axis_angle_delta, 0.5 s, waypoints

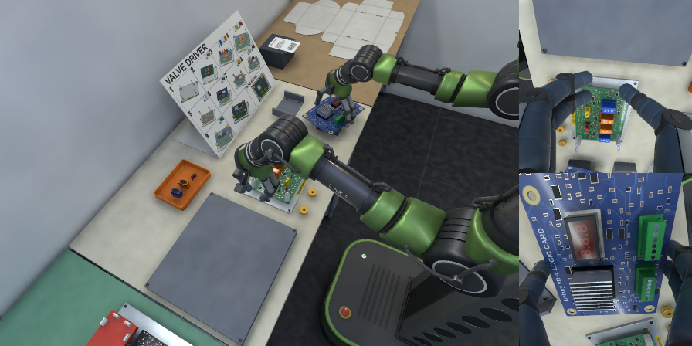R 453 -286 28, 0 0 -100, -94 34 0, 123, tips 0 -71 145, 12 70 146, -12 69 146. L 510 155 112, 0 0 -100, 100 0 0, 29, tips 0 23 146, 12 -23 147, -12 -23 147. Base. Camera 283 507 766, 30 -50 -81, -88 -46 -5

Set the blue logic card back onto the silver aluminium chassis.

right position: 0.0 0.1 4.0; gripper: 10.9; thumb: 0.0 4.0 0.4; index: 0.0 -3.1 0.4; middle: 0.0 -3.3 0.4
left position: 0.0 0.0 0.0; rotation: 0.57 0.82 -0.02 0.3; gripper: 2.9; thumb: 0.0 0.0 0.0; index: 0.0 0.0 0.0; middle: 0.0 0.0 0.0
base: 0.0 0.1 0.0
